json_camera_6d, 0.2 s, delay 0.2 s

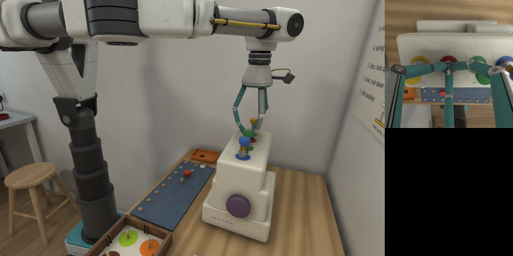R 181 14 631, -1 93 36, -81 21 -55, 12, tips 0 -12 199, 10 7 199, -11 7 199. Base. Camera 500, 1 -93 -36
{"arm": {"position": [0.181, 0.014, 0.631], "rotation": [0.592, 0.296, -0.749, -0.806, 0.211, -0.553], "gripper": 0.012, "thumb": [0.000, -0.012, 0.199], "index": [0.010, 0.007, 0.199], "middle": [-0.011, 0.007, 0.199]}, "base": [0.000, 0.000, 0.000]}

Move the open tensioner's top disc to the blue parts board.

{"arm": {"position": [0.181, -0.020, 0.618], "rotation": [0.593, 0.295, -0.749, -0.806, 0.211, -0.554], "gripper": 0.000, "thumb": [0.000, -0.002, 0.196], "index": [-0.002, -0.001, 0.194], "middle": [0.002, -0.001, 0.194]}, "base": [0.000, 0.000, 0.000]}
